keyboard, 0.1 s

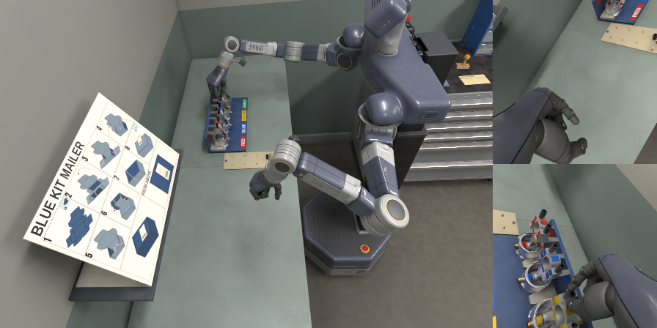R -209 915 1189, -3 100 -2, -72 -3 -69, 0, tips 11 36 125, 19 58 126, 7 44 74, -10 41 66, -22 40 60. L 3 833 556, 24 96 -11, 87 -26 -43, 12, tips 15 -27 124, 15 -65 125, 7 -43 74, -10 -40 66, -22 -39 60. Base. Camera 1074, -7 77 64, 100 9 0

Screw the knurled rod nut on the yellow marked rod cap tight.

L> x1
